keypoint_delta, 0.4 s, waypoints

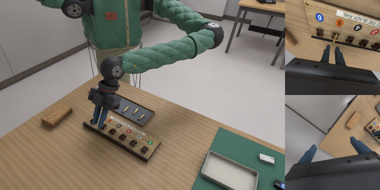R -491 302 511, 0 100 0, 95 0 32, 110. L -150 545 501, -27 87 -42, 84 0 -54, 17. Camera 602, 2 63 77, 100 -3 0

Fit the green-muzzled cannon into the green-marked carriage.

R500500500500500500500500500 L500521500
